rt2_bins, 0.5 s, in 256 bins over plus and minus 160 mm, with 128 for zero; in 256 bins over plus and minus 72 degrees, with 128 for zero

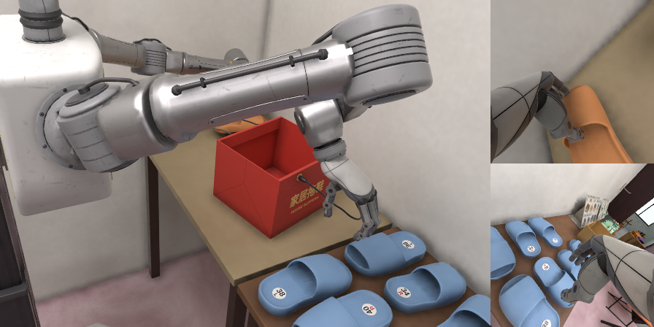R 552 -310 1039, 0 0 -100, 36 -93 0, 64, tips 12 11 134, 25 91 135, 7 91 135, -12 91 132. L 792 496 849, -14 11 -98, -99 8 15, 50, tips 11 -7 134, 17 -98 136, 7 -48 70, -11 -45 62. Base. Camera -19 -800 1619, 45 71 -55, 87 -48 9

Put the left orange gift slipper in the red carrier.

0 128 128 128 128 128 128 97 128 128 128 128 128 128 128 128 128 128 128 128 119 100 224 128 128 136 172 128 126 128 128 130 128 128 127 127 128 127 127 128 128 128
